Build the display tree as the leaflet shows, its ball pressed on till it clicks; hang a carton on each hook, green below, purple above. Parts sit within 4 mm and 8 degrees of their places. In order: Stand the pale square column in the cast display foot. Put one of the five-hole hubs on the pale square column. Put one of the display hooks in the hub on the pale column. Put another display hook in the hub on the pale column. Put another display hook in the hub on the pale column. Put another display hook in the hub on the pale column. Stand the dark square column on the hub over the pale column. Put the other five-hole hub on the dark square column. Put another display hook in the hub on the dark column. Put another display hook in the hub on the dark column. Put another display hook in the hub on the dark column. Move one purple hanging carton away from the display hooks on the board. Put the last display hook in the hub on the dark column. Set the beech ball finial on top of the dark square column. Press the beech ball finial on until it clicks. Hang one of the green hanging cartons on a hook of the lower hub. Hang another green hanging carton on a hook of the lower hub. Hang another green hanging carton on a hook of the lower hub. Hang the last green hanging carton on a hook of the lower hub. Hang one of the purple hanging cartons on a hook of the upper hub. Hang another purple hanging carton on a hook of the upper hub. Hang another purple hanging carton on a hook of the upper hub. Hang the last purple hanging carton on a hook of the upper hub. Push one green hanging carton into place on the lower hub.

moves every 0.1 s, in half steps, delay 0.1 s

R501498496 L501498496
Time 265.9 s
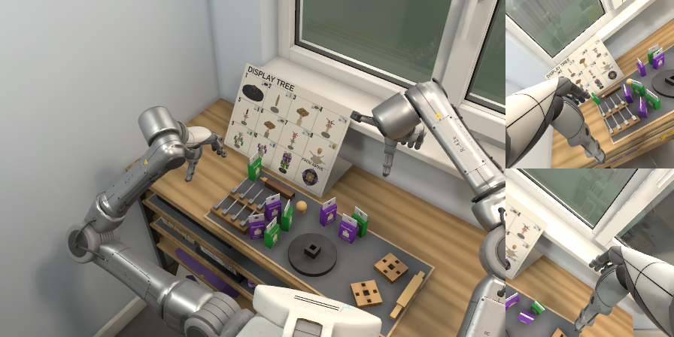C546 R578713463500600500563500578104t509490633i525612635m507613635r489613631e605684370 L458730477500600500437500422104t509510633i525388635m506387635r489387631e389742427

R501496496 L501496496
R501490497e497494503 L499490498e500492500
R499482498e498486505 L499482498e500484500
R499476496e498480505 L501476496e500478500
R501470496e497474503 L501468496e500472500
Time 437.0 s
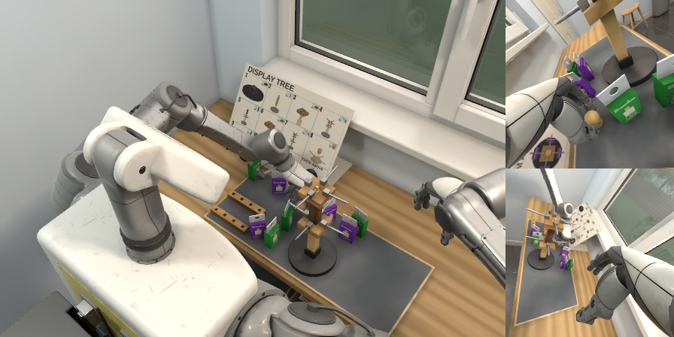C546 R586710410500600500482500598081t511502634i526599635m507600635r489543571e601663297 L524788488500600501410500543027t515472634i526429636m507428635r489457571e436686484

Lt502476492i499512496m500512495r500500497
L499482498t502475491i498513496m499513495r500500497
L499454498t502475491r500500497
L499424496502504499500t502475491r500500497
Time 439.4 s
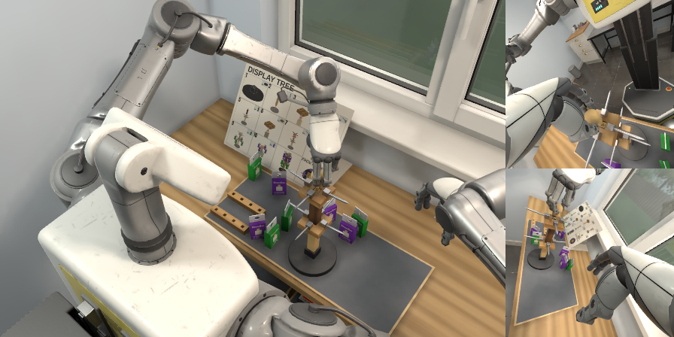C546 R586710410500600500482500598081t511502634i526599635m507600635r489543571e601663298 L529711446502600501492499600023t515469634i526428635m506429635r489453560e450631481

Lt502476491i497513496m500512495
Lt502476491
Lt502475492
Lt502475492
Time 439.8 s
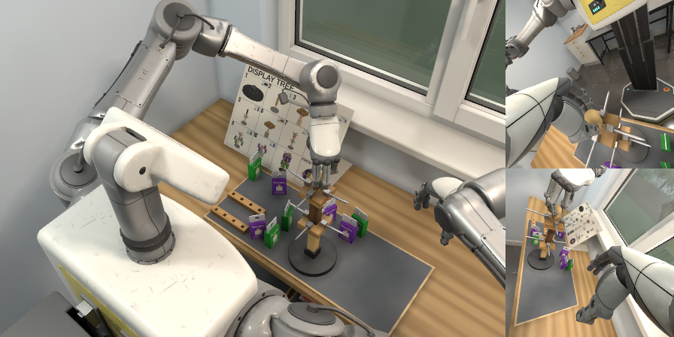C546 R586710410500600500482500598081t511502634i526599635m507600635r489543571e601663297 L528711446501600500493500600024t515469634i526428635m506429635r489453560e450632481

L498500501498500501500t502475492
L498504504495500504500t502475491
L498510507494500505500t502475491
L498514507494500502500t502475491
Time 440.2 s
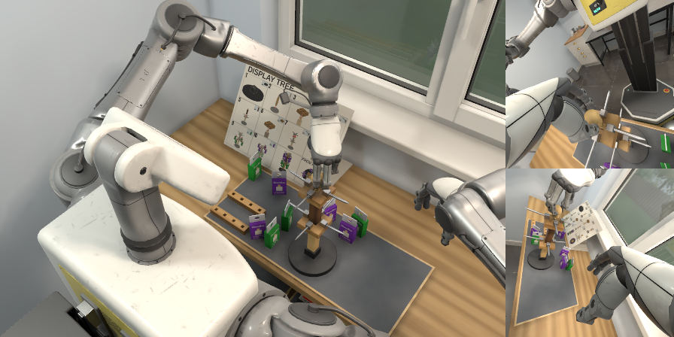C546 R586710410500600500482500598081t511502634i526599635m507600635r489543571e601663297 L529712446500600499493501600024t515469634i526428635m506430635r489453560e451633481

L498516504496500501500t502475492
L497520503t501475492
L496520498t501475492
L496510498t501475492
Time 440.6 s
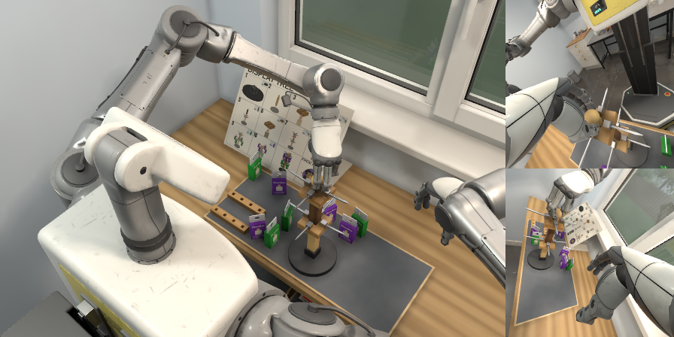C546 R586710410500600500482500598081t511502634i526599635m507600635r489543571e601663297 L529716447498600495493504600024t515469634i526428635m506430635r489453560e452637482

Lt502473491
Lt502469489i498515495m500514495
Lt503466486i498517494m500516493
Lt501482495i499509498m500508497
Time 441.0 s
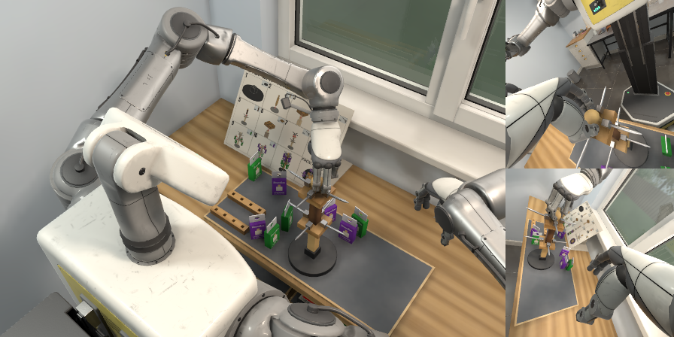C546 R586710410500600500482500598081t511502634i526599635m507600635r489543571e601663298 L529717447498600496493504600024t515469634i526429635m507430635r489453560e453637482

L496502501t500501500i499500500m499500500
Li499499500m499499500
Lt500501500i499499500m500499500
Li500499500
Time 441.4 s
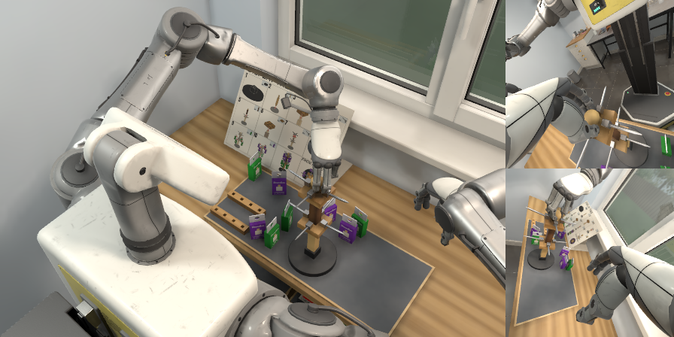C546 R586710410500600500482500598081t511502634i526599635m507600635r489543571e601663298 L529717447498600495493504600027t515472634i525428635m506429634r489453560e452637482

Lt500501500i500498500m500498500
L496492498503500500500t499504499i500494500m500494500
L497476497504500499500t499507500i500492501m500492501r500502505
L496464495505500496500t499505500i500494500m501494501
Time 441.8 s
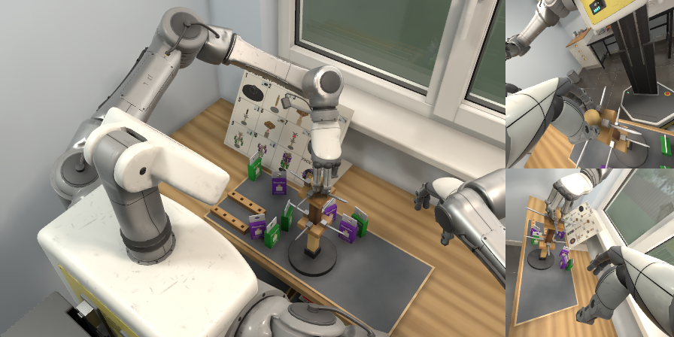C546 R586710410500600500482500598081t511502634i526599635m507600635r489543571e601663298 L529716447498600496493504600031t515473634i525425635m506426634r489453560e452637482

L495460494505500496500t500502500i500499500r500501506
L495468497505500496500m501500500r500501506
L496484498i500502500m500501500r500501505
Lr500501504
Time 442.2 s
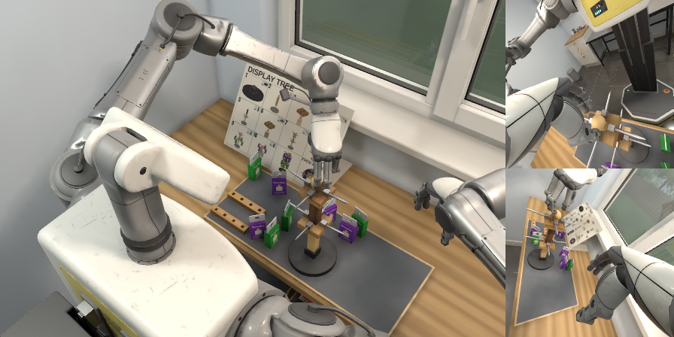C546 R586710410500600500482500598081t511502634i526599635m507600635r489543571e601663297 L529709447501600500493500600040t514477634i525421635m507421635r489456568e450631481

hold
hold
L496498498
hold
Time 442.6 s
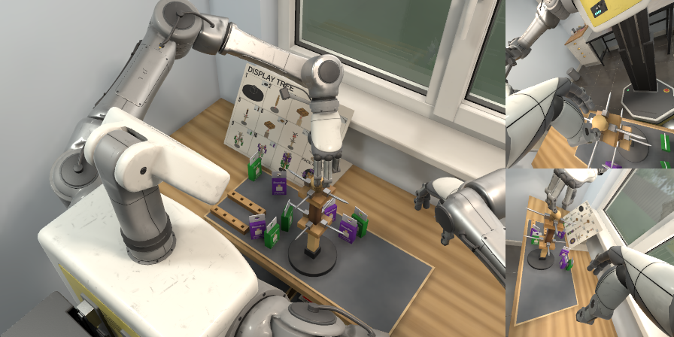C546 R586710410500600500482500598081t511502634i526599635m507600635r489543571e601663298 L529709447501600500493500600039t514477634i525422635m507422635r489456571e450631481

hold
hold
hold
L494498500
hold
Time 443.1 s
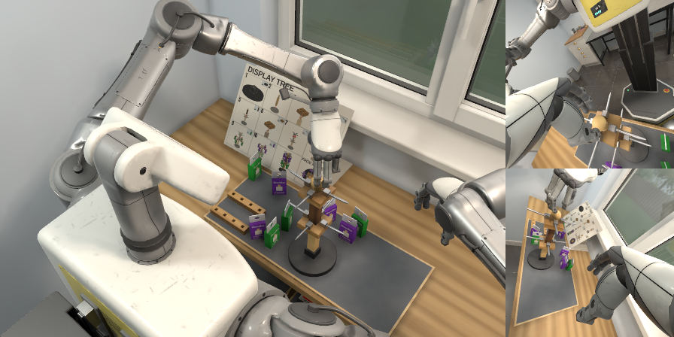C546 R586710410500600500482500598081t511502634i526599635m507600635r489543571e601663297 L529709447501600500493500600039t514477634i525422635m507422635r489456571e450631481

hold
L497498500
Li500501500m500501500
Lt500497500i500504500m500505500
hold
Li500504500m500505500
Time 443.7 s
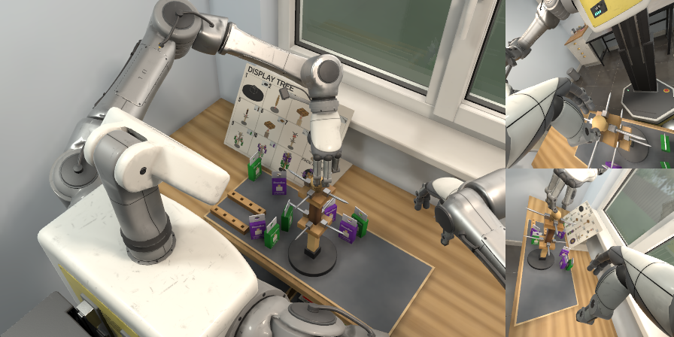C546 R586710410500600500482500598081t511502634i526599635m507600635r489543571e601663297 L529709447501600500493500600034t514475634i525425635m507425635r489456571e450631481

Lt500497500i500504500m500505500
Li500504500m500505500
Lt500497500i500504500m500505500
Lt500497500i500504500m500505500
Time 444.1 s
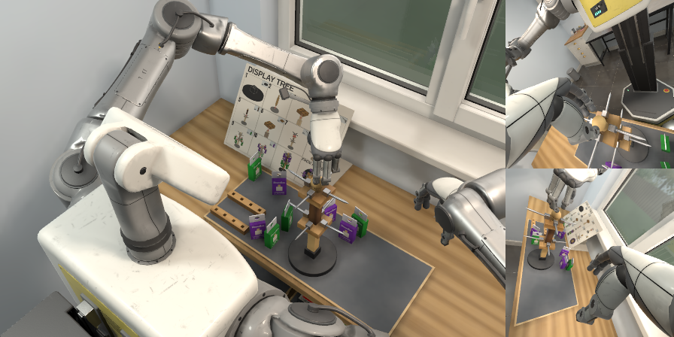C546 R586710410500600500482500598081t511502634i526599635m507600635r489543571e601663297 L529709447501600500493500600027t515473634i525429635m507431635r489456571e450631481

Li500504500m500505500
Lt500497500i500504500m500505500
Lt500497500i500504500m500505500
Lt501497500i500504500
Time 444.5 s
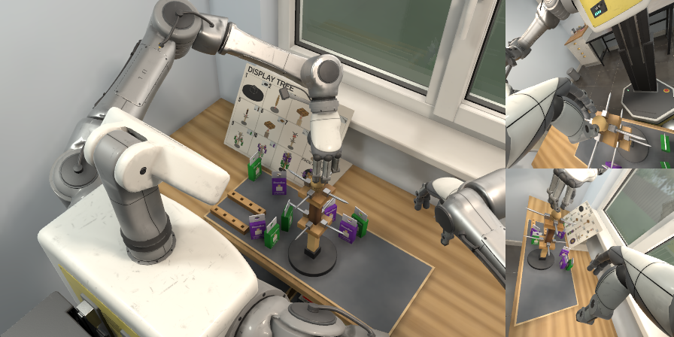C546 R586710410500600500482500598081t511502634i526599635m507600635r489543571e601663297 L529709447501600500493500600018t515470634i525434635m507437635r489456571e450631481

Lt501496500i500504500
Li500504500
Lt501497500
Lt501497501
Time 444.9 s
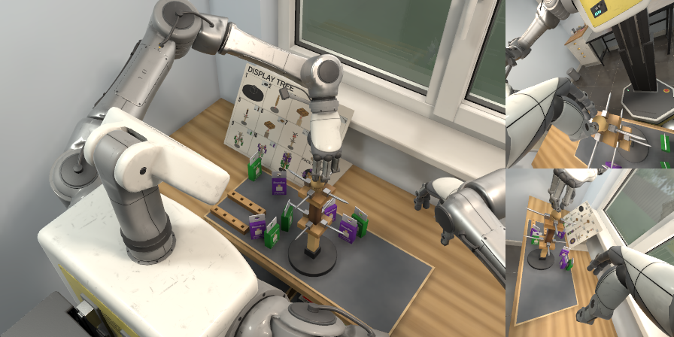C546 R586710410500600500482500598081t511502634i526599635m507600635r489543571e601663297 L529709447501600500493500600011t516466634i526439635m507439635r489456571e450631481

Lt501497501
Lt501496500
Li500501500m500501500
Lt501490497i499505499m500504498r500500498
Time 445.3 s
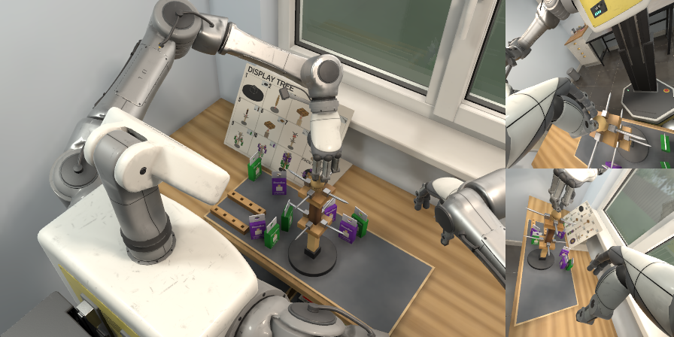C546 R586710410500600500482500598081t511502634i526599635m507600635r489543571e601663297 L529709447501600500493500600006t516462634i525440635m507439635r489456571e450631481

L497500500t500499500i500501500m500501500r500501500
L496508501501500502500i500498500m500499500r500500501e510502497
L496514501t499503501e512506498
L497516500e508512501
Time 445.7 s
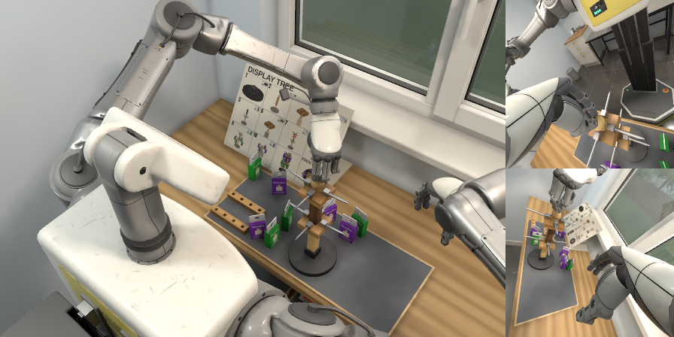C546 R586710410500600500482500598081t511502634i526599635m507600635r489543571e601663297 L529710447500600500493500600003t517459634i525440635m507441635r489457571e451631481

L496518498m500499501e504514502
L494522500t500499500m500497502e508516501
L494526502t501493498i500503499m500500501r500500498
L495526504t501492498r500500497
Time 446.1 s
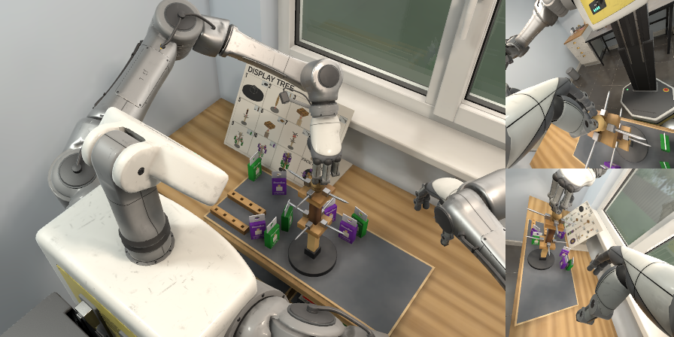C546 R585710409500600500482500598081t511502634i526599635m507600635r489543571e601663298 L529711446500600500493500600004t517461634i525439635m507443632r489456572e451632481

Lt501492498r500500497
Lt501493498r500500497
Lt501493498
Lt501493498
Lt501493498m500500502
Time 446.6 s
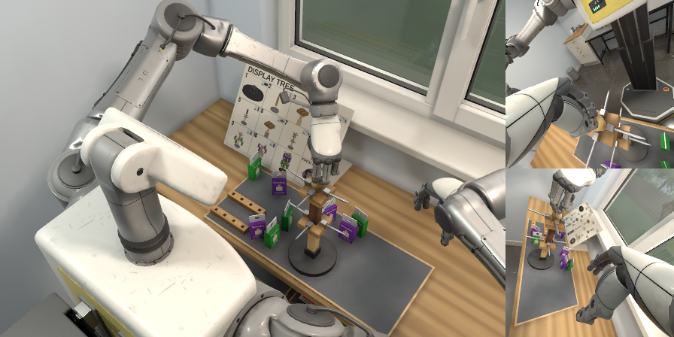C546 R585710409500600500482500598081t511502634i526599635m507600635r489543571e601663298 L529711447501600501493499600002t517461634i525442634m507442632r489456567e451632481

L494522502t501493498
L494512502t501493498
L494500502t501493498
L496490501498500501500t501493498
L496482498
L495484497t500497499
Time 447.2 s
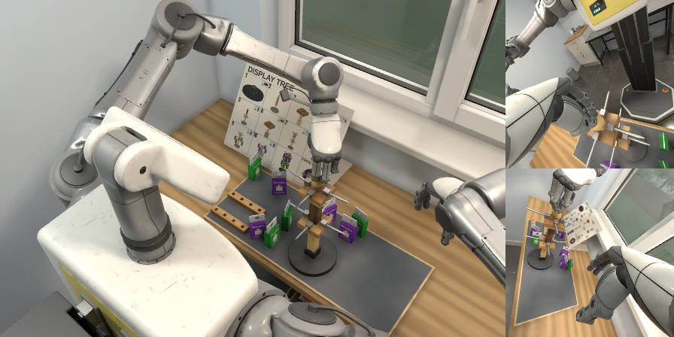C546 R586710410500600500482500598081t511502634i526599635m507600635r489543571e601663298 L529710447500600500493500600000t518455632i525442634m507442634r489456567e451631481

Lt499505502i500498501m500498501r500500504
hold
Li500498501m500498501
Lr500500501
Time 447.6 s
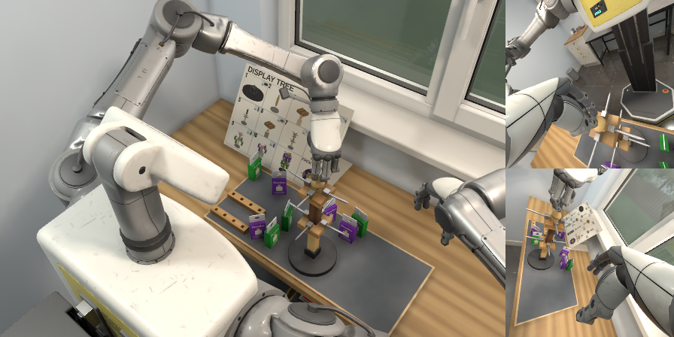C546 R586710410500600500482500598081t511502634i526599635m507600635r489543571e601663297 L528709447500600500493500600003t517459634i525440635m507440635r489456571e451630481

hold
L493496501t500502500i500498500m500498500
L481488508499504496500t499505500i500495500m500494500
L466484521498508491500t499508500i500492500m500491500
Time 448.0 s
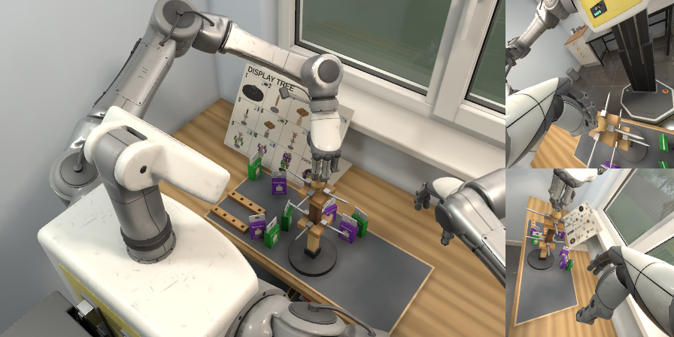C546 R586710410500600500482500598081t511502634i526599635m507600635r489543571e601663298 L528708447500600500494500600005t517460634i525439635m507439635r489456571e450630481

L441508539495512488500t498510500i500490500m500490500
L422538553494516484500t498511500i500489500m500489500
L414554560494518484500t498511500i500489500m500489500
L414556560496518483500t498511500i500489500m500489500
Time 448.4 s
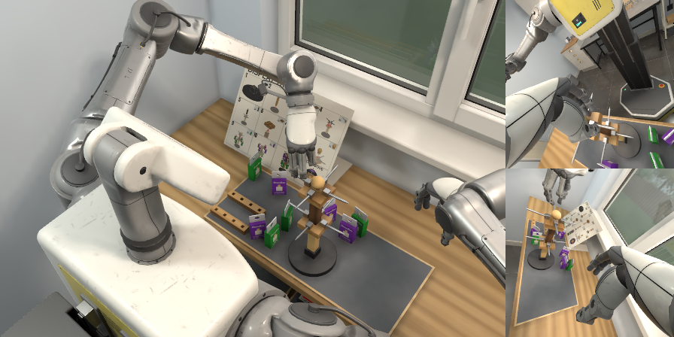C546 R586710410500600500482500598081t511502634i526599635m507600635r489543571e601663298 L515712456510599496504503600030t515472634i525426635m507426635r489456571e437633486

L417560554493520480500t498511500i500489500m500489500e425546516
L421566549492524478500t498511500i500490500m500490500e437550512
L431578540492528475500
L441592529493532470500
